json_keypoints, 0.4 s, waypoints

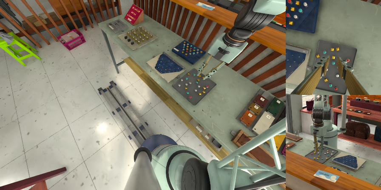R 612 111 936, 0 0 -100, -24 -97 0, 34. Camera 33 243 1457, 38 24 -89, 52 -85 0
{"arm": {"points": [612.5, 110.7, 1056.4, 618.7, 136.6, 936.3, 606.1, 84.6, 936.4]}}

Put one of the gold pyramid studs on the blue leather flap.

{"arm": {"points": [612.3, 110.6, 1041.2, 618.5, 130.9, 921.2, 606.2, 90.2, 921.3]}}
